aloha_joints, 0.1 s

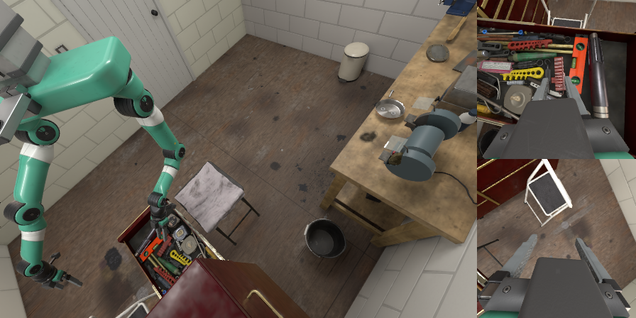R joints 27 58 4 0 -41 -27, 489 -449 169, 31 -16 -94, -3 -99 16, 80. L joints -27 -2 90 6 -52 -12, 348 2 132, 49 -34 -80, -59 -80 -2, 33. Torso joints 557. Base. Camera 578 576 1106, -50 -10 -86, 16 97 -21
[-0.470, -0.040, 1.573, 0.101, -0.899, -0.210, 0.41, 0.473, 1.005, 0.066, 0.003, -0.716, -0.475, 1.00, 0.557, 0.000, 0.000, 0.000]

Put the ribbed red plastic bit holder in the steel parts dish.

[-0.470, -0.042, 1.575, 0.102, -0.898, -0.210, 0.41, 0.473, 1.009, 0.057, -0.001, -0.711, -0.472, 1.00, 0.557, 0.010, 0.002, -0.027]
